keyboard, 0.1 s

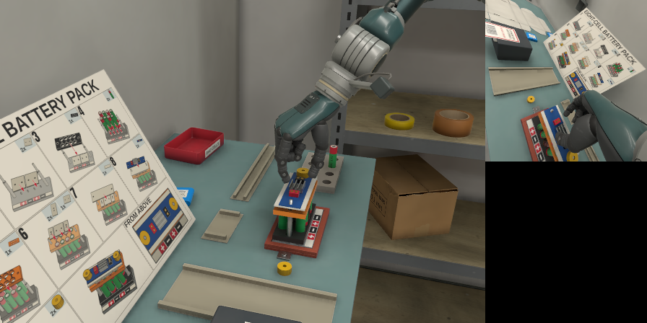R 99 390 754, 1 100 0, -95 1 -32, 20, tips 15 22 125, 15 71 126, 7 43 74, -10 40 66, -22 39 60. Base. Camera 517, 0 44 90, 100 0 0

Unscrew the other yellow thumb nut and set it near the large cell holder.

> d1 w7 e10 x1
